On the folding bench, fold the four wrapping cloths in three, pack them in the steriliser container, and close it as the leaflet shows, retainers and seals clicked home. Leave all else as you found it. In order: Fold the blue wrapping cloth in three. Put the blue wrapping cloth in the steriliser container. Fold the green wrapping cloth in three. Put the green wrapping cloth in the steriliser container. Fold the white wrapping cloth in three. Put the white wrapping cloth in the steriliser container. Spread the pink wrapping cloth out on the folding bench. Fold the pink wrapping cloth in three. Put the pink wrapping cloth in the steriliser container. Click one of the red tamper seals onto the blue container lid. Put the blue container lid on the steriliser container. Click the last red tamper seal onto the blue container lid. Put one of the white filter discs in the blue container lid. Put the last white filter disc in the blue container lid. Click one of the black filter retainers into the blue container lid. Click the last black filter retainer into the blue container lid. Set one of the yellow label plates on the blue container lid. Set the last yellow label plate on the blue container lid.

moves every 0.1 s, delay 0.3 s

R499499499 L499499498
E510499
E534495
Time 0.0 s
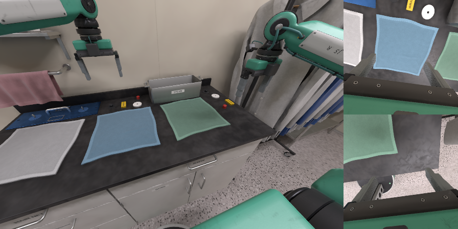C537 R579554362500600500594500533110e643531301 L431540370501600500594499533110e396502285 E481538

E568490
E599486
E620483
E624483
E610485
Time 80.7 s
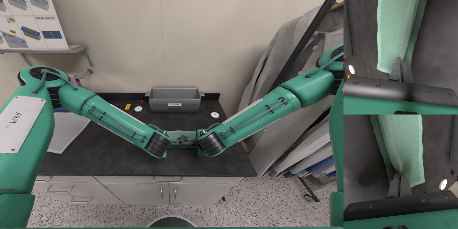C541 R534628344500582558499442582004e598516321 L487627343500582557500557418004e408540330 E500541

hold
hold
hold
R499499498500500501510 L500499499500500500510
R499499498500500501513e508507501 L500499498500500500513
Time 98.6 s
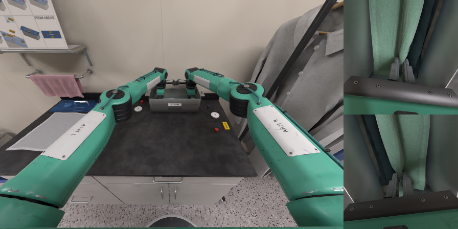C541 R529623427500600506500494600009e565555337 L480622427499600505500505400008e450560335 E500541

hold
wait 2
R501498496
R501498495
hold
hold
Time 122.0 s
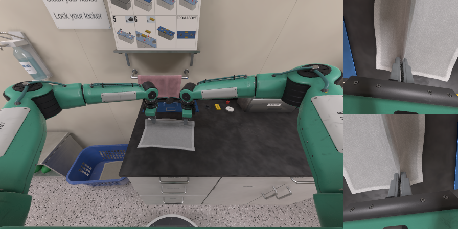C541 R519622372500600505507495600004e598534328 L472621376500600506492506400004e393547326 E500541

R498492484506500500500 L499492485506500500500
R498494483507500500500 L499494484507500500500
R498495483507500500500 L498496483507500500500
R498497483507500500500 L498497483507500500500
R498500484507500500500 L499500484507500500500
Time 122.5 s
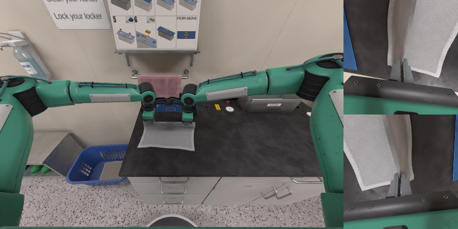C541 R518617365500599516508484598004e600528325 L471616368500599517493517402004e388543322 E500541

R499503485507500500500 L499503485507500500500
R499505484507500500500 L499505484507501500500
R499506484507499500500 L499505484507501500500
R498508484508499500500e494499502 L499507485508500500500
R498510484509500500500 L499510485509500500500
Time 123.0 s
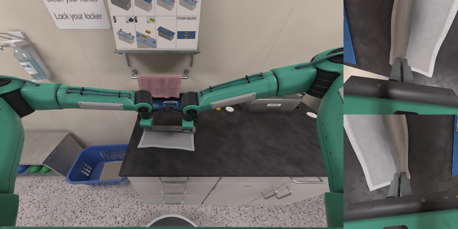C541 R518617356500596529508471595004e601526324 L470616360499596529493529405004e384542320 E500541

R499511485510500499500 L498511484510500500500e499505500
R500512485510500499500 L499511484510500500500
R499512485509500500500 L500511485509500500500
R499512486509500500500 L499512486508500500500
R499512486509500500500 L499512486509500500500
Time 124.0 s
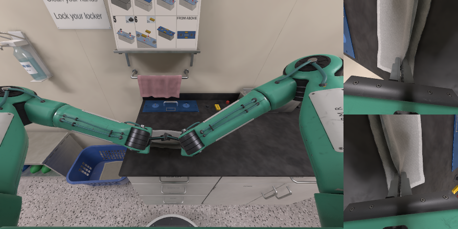C541 R516629342500582557507443582004e592533330 L469628345499583556492556418004e383551321 E500541

R500498498500500500510 L500498499500500500510
R500497498500500500513 L500498498500500499513
R500497498 L500498497
R500498498500500500508 L500497497501500500508
R500498498e499497500 L501497498501500500500
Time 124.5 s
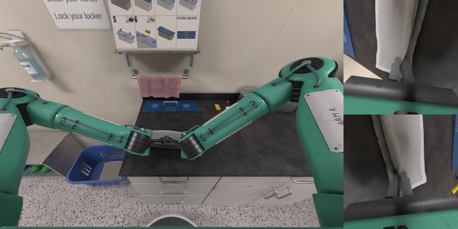C541 R516629341500582557507443582017e592533330 L469627345499582557492557418017e383551321 E500541

R500497497500500500505e500496500 L501497498500500500505
R500494495497500500500e504494498 L500494495497500500500
R500491492494500500505e505491495 L500491492494500500505
R501489491492500500500e508490494 L501489491492500500500
R501490491491500500500e509490494 L500490491491500500500
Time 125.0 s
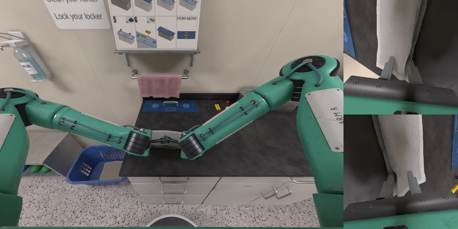C541 R516628341500582557507444582030e592532329 L469627344500582557493557418030e383550320 E500541

R501492498489500500500e510492494 L499493498489500500500
R502496503486500500503e512494493 L499496504486500500503
R502497507485501501500 L498497507484500500500
R502496507485501501500 L498497506485500500500
R502496506485500500500 L498496506485500500500
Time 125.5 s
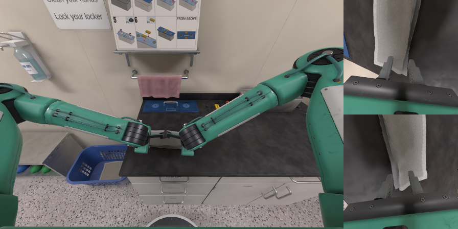C541 R516624338500591541507459591038e597526326 L469622342500591541493541409038e381545318 E500541

R502496505486500500500 L498496505486500500500
R502498503491500500500 L499497503491500500500
R501499500497500500503 L500499500497500500503
hold
hold
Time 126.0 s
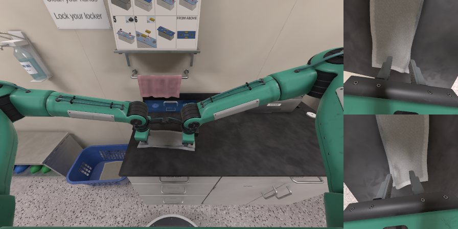C541 R517622342500599515508485599038e601527324 L468620345501599515493515401038e380544317 E500541

hold
hold
hold
hold
L501500499
hold
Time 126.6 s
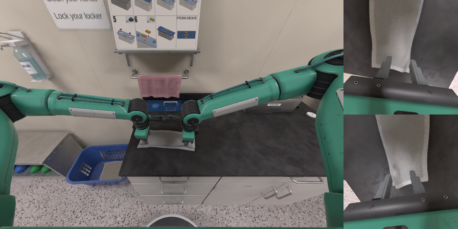C541 R517622342500599514508486599041e601527324 L468621345501599514493514401041e380544318 E500541

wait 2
R500505499 L499504500e502499501
R500510500500499500500 L499509500500500501500
R500512500 L499512500
R500512500 L499512500
R500512499 L499511500500499500500
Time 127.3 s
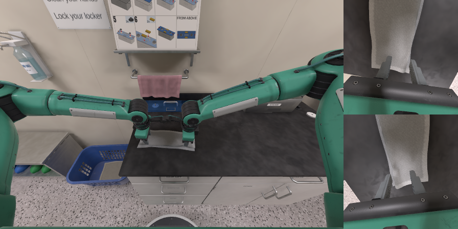C541 R517623342500599514508486599041e601529325 L468622345500599514493514401041e381544318 E500541

R500511499 L499510499
R500507499e499502502 L499507499
hold
R500499499500500500497 L500499499500500500497
R500499499500500500509 L501499499500500500509
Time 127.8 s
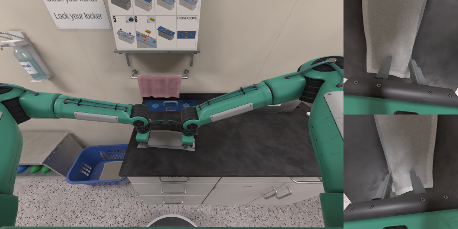C541 R517630342500599514507486599041e600532327 L467629345500599514493514401041e381547319 E500541

hold
hold
hold
hold
R501500499
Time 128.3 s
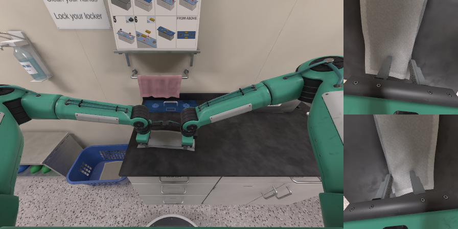C541 R517630342500599514507486599040e599532327 L467629346500599514494514401040e381548319 E500541

R501501499 L500500499
R500502499 L500502499
R500502500 L500502500
R500502500 L500502500
R500502500 L500502499
L501502499
R501501499 L501502500
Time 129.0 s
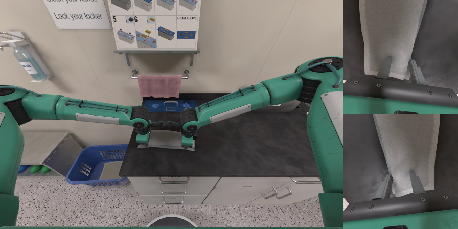C541 R517631342500599514507486599040e599533327 L467630346500599514494514401040e381548319 E500541

L500502500
R500501499 L500502499
hold
hold
hold
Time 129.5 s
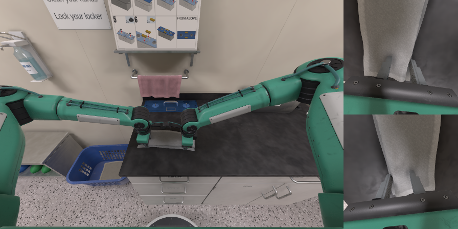C541 R517632342500599514507486599040e599533327 L467631346500599514494514401040e381549319 E500541

L500502499500501500500
R500502500499500500495 L500502499500501500496
hold
R501501499501500500500
L500502499501500500500
R500502499501500500497 L500502499501500500495
L500502499501500500500
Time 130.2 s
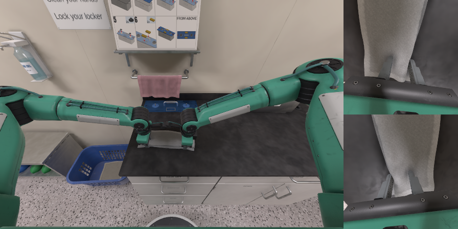C541 R517632343500599514507487599035e599533328 L467631346500599514493514401036e381549319 E500541

R501501499501500500500
L500502499501500500500
R500502499501500500495 L500502499501500500496
hold
R500502499501500500500 L500502499501500500500
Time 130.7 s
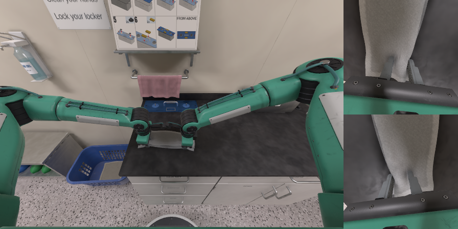C541 R517632343500599516507484599032e599533327 L467631346500599516493516402031e381549319 E500541

R500502499
R500501499501500500496 L500502499500500501496
L500502499500500501500
L499502499501500500500
R500502499501500501500
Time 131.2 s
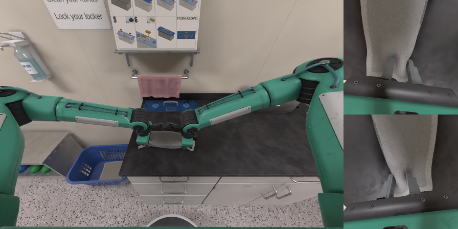C541 R517632343500598518507482598024e599533328 L467631346500598518493518402024e381549319 E500541

R500502499501500500496 L500503499501500500496
R501502498501500500500 L500502499
hold
R501502499501500500500 L500503499501500500500
R500501499501500500495 L500502499501500500495
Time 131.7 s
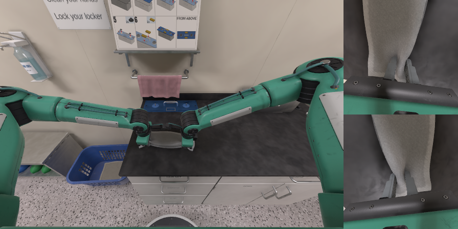C541 R517632343500598519507481598020e599533328 L467631346500598520492520402020e381549319 E500541

L499502499
R500502499 L499503499500500501500
R500502498501500500500 L499502498501500501500
R501502499501500500495 L499502499501500500495
R501502499501500500500 L499503499
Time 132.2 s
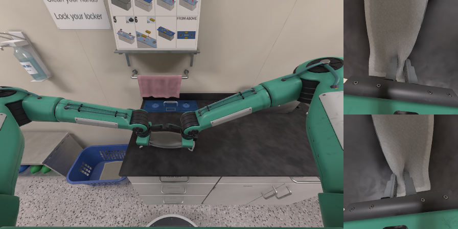C541 R517632343499598521507479598016e599533327 L467631346500598522492521403016e381549319 E500541

L499503499500500500500
L499503499501500501500
R500502498501500500493 L499503499501500501494
R500502499501500500493 L499502499500500500494
L499503498499499500495
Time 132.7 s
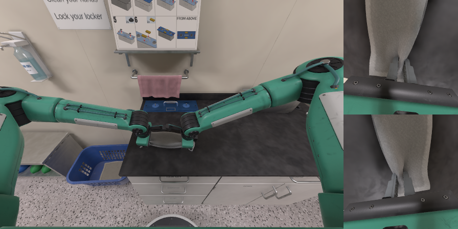C541 R517632343499597523507477597013e599533328 L467631347500597523492523403013e381549319 E500541

L499503498499499501495
L499503498500500501500
hold
L499504498499500500500
hold
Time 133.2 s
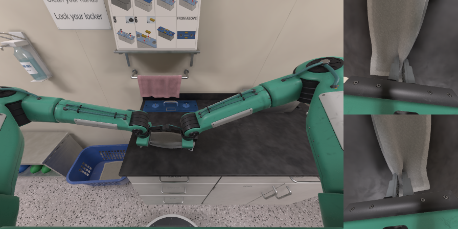C541 R517632343499597524507476597009e599533328 L467631347500597525493524403008e381549319 E500541

hold
hold
hold
R500496499 L499497500
R500490501499500499500 L499491501
R501487502 L499487502499500501500
